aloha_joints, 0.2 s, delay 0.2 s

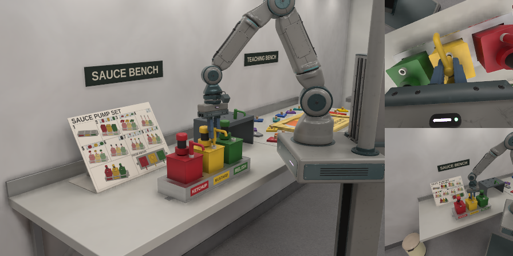R joints 13 18 19 125 -3 40 62, 445 37 195, -4 6 -100, 82 58 0, 16. Torso joints 568. Base. Camera 508 1374 564, 1 -97 -25, -100 -1 -1
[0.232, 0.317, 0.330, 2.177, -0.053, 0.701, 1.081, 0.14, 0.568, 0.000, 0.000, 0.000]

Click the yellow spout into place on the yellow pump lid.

[0.224, 0.343, 0.322, 2.185, -0.063, 0.666, 1.088, 0.00, 0.568, 0.000, 0.000, 0.000]
